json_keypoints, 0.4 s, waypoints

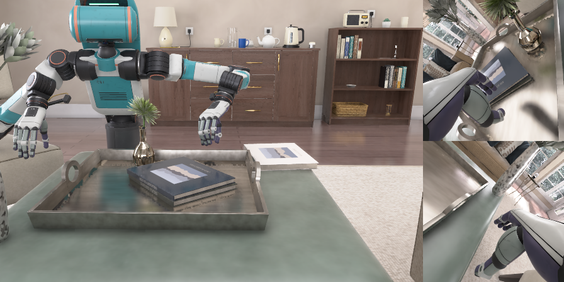R 576 -132 575, 0 0 -100, 100 0 0, 93, tips 15 -10 122, 21 103 119, 4 105 123, -13 105 119, -28 102 98. L 484 417 584, 15 8 -99, -72 69 -6, 44, tips 15 -18 122, 21 -77 123, 4 -77 123, -13 -78 120, -28 -79 107. Camera 1733 437 912, -97 -1 -26, -1 100 0
{"right": {"points": [576.1, -131.9, 695.2, 519.2, -132.2, 575.4, 632.3, -131.7, 575.1], "thumb": [14.9, -9.8, 122.0], "index": [21.3, 103.4, 119.1], "middle": [4.0, 105.1, 122.9], "ring": [-12.5, 105.4, 119.5], "little": [-28.3, 101.5, 98.4]}, "left": {"points": [465.2, 408.2, 702.4, 460.8, 439.3, 582.3, 506.5, 395.2, 586.0], "thumb": [14.8, -18.3, 122.0], "index": [21.2, -76.8, 123.1], "middle": [4.3, -76.9, 123.3], "ring": [-12.7, -77.9, 119.8], "little": [-27.7, -78.8, 106.7]}}

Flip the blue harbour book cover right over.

{"right": {"thumb": [14.8, -9.7, 122.0]}, "left": {"points": [486.1, 404.5, 672.1, 491.2, 410.0, 548.2, 542.0, 375.6, 565.1], "thumb": [14.9, -18.2, 122.0], "index": [20.9, -77.3, 123.1], "ring": [-12.8, -78.3, 119.2], "little": [-27.6, -79.6, 106.8]}}
